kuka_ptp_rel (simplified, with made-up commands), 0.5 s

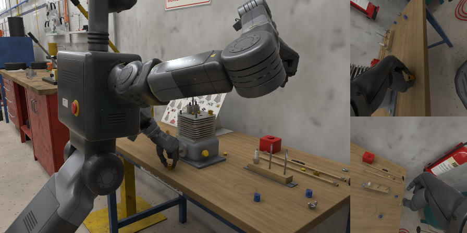R joints 149 78 -114 119 -96 89 -127, 412 -377 1113, 0 0 -100, 97 -26 0, 15, tips 15 26 124, 15 68 125, 6 43 74, -10 41 66, -21 40 59. L joints 83 10 -119 134 19 -80 75, 259 -41 779, 22 14 -97, -52 85 0, 4, tips 15 -33 124, 16 -59 126, 6 -44 68, -9 -40 60, -21 -40 54. Torso joints 251. Base. Camera -352 -892 1233, 58 78 -24, 80 -60 -1

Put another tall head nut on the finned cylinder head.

L: PTP_REL {A1 -1.09, A2 1.26, A3 3.09, A4 1.19, A5 1.36, A6 -1.58, A7 -2.80}
L: GRIP(0.0)
L: SET_middle({middle_x 0.1, middle_y -0.2, middle_z -3.6})
L: SET_ring({ring_x -0.8, ring_y -1.7, ring_z -2.0})
L: SET_little({little_x -0.4, little_y -1.4, little_z -1.9})
